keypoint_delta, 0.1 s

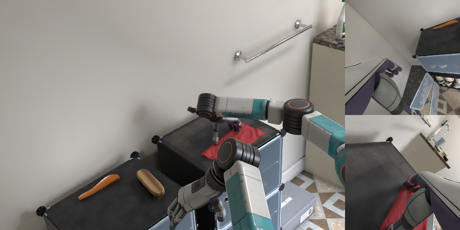R 99 1044 1460, 4 100 -4, 64 0 77, 93, tips 15 -10 122, 21 103 119, 4 105 123, -13 106 120, -28 102 98. L -25 809 796, 0 100 0, 100 0 -6, 93, tips 15 10 122, 21 -103 119, 4 -105 123, -13 -106 119, -28 -102 98. Camera 1057, -6 54 84, 99 10 0

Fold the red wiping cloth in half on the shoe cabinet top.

R488505513503501502501498504t504503501i500500500m500499500r500500500l500499500 L499500501501501500501501500
